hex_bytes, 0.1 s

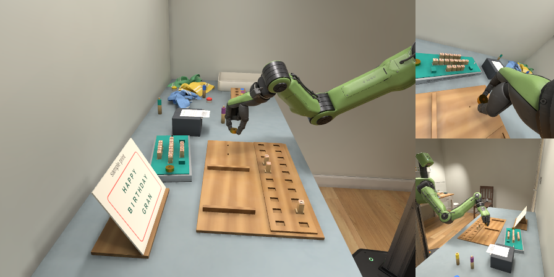R 97 372 874, -8 100 1, -68 -6 73, 9, tips 15 30 124, 15 65 125, 6 43 65, -10 41 58. Base. Camera 482, 1 42 91, 100 -3 0

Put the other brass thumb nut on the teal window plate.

8957C07FE8487EF770FFF800800800800800800800800800800800800800800800
